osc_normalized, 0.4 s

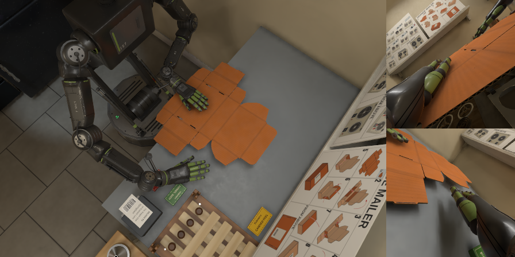R 596 -234 785, 20 31 -93, 51 78 37, 28, tips 56 104 74, 26 140 101, 4 153 101, -17 145 97, -40 121 88. L 412 37 750, 69 -6 -72, -72 7 -69, 30, tips 56 -104 74, 27 -143 97, 4 -153 102, -17 -145 98, -39 -120 88. Base. Camera 716 -391 1982, -18 26 -95, 77 64 3

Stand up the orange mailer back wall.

[0.025, 0.031, -0.066, 0.024, -0.019, 0.044, 0.41, 0.000, 0.000, 0.000, 0.000, 0.000, 0.000, 0.000, 0.000, 0.000, 0.000, 0.000, 0.000, 0.000, 0.000, 0.000, 0.001, 0.002, -0.040, 0.000, 0.000, 0.000, 0.39, 0.001, -0.003, -0.002, 0.000, 0.000, 0.000, 0.000, 0.000, 0.000, 0.000, 0.000, 0.000, 0.000, 0.000, 0.000, 0.000, 0.000, 0.000]
